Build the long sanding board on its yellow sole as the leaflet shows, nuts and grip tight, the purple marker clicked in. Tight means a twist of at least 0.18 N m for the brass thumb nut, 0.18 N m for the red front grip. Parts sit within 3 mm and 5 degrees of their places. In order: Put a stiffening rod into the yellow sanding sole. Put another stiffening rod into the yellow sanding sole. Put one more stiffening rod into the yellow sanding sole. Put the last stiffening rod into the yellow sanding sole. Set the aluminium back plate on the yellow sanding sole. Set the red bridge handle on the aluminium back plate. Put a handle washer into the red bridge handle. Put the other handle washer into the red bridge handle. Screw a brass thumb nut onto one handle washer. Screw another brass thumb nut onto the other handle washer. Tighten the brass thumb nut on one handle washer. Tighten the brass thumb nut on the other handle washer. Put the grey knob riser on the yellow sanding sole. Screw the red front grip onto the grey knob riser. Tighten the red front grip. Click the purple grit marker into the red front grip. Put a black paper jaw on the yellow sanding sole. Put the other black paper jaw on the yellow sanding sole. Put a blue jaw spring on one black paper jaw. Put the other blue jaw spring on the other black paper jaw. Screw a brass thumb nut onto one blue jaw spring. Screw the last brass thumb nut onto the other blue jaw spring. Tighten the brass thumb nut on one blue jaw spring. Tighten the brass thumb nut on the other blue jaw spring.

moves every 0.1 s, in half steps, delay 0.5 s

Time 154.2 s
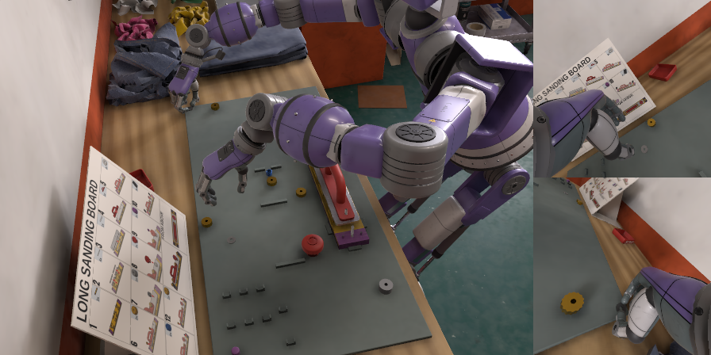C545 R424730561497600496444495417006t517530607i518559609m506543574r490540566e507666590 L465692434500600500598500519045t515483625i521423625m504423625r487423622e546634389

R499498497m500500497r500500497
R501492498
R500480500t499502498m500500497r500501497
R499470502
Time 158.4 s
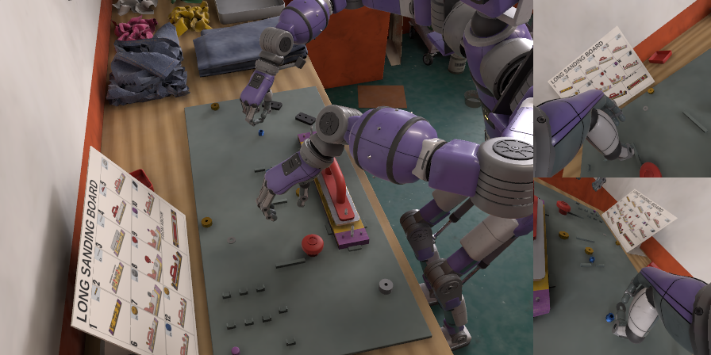C545 R482717523496600496438494422007t518531607i518560608m506544564r490542557e551656594 L497692422500600500598500519045t515483625i521423625m504423625r487423622e578633377

R577484423501512498500e459506459
R573486426501510498500e455510449
R563494434498510499500e459516446
R548502452498508499500
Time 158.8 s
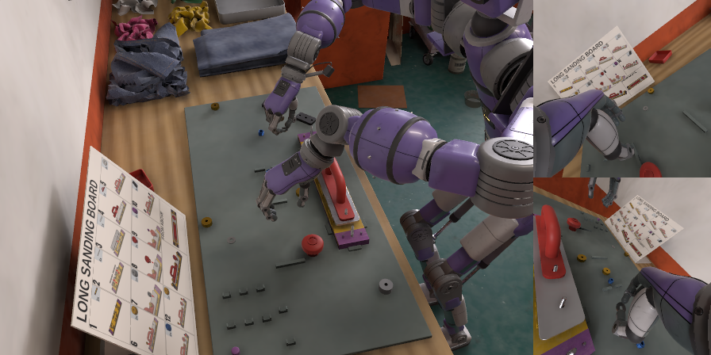C545 R498713507497600496433495426007t518531607i518560608m506544564r490542557e550656593 L497692422500600500598500519045t515483625i521423625m504423625r487423622e577633377

R530514472
R512520488
R503518497t499501498i501496498
Rt499500499i501497499m500500501r500500501
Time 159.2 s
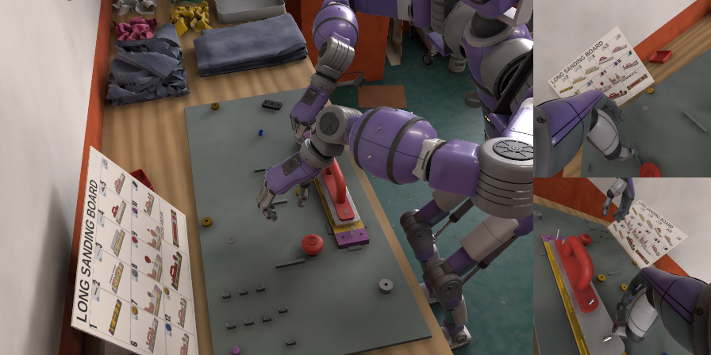C545 R514710491496600497427495432007t518531607i518560608m506544564r490542557e542658585 L497692422500600500598500519045t515483625i521423625m504423625r487423622e577633377

R500500500m500500502r500500502
Ri500497498m500500503
R500500500502502501500r500499502
R497502501
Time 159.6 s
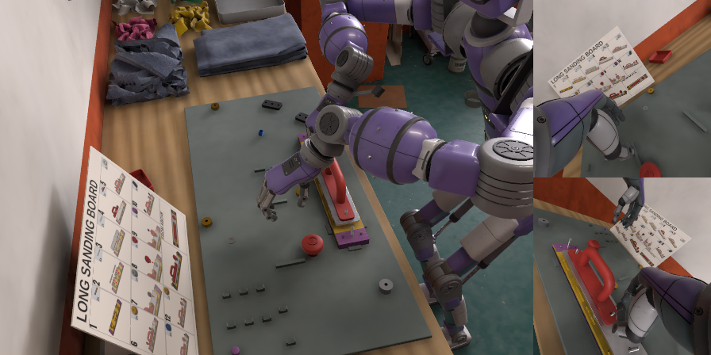C545 R522712484496600496425495434007t518531607i518560608m506544564r490542557e538661579 L497692422500600500598500519045t515483625i521423625m504423625r487423622e577633377

R496504500
R496512498
R500520500
R500526500500502500500
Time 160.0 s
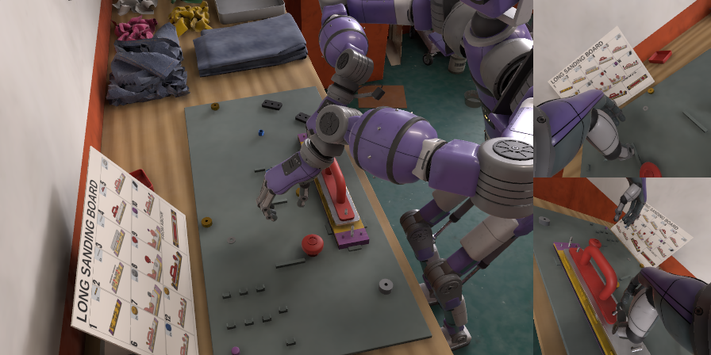C545 R522713484497600496425495434007t517530606i519560608m506544566r490542559e538662579 L497692422500600500598500519045t515483625i521423625m504423625r487423622e578633377

R500528500
R500524500
R500520500
hold
